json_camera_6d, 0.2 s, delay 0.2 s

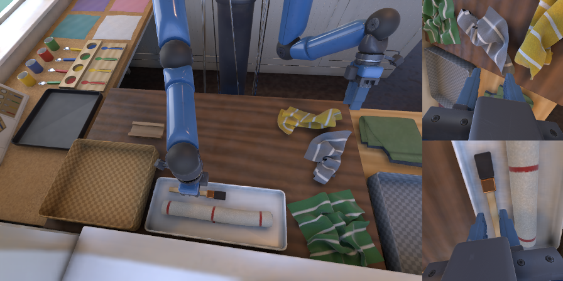R -48 150 659, 6 49 87, -14 87 -48, 24. L 457 -121 670, 0 86 52, 14 -51 85, 40. Base. Camera 1540, -6 -49 -87
{"right": {"position": [-0.048, 0.150, 0.659], "rotation": [0.988, 0.090, -0.122, -0.137, 0.869, -0.476], "gripper": 0.024}, "left": {"position": [0.457, -0.121, 0.670], "rotation": [-0.991, -0.071, 0.117, 0.137, -0.514, 0.847], "gripper": 0.040}, "base": [0.000, 0.000, 0.000]}

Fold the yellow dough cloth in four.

{"right": {"position": [-0.049, 0.147, 0.652], "rotation": [0.989, 0.090, -0.120, -0.137, 0.870, -0.474], "gripper": 0.024}, "left": {"position": [0.457, -0.121, 0.670], "rotation": [-0.991, -0.071, 0.117, 0.137, -0.514, 0.847], "gripper": 0.040}, "base": [0.000, 0.000, 0.000]}
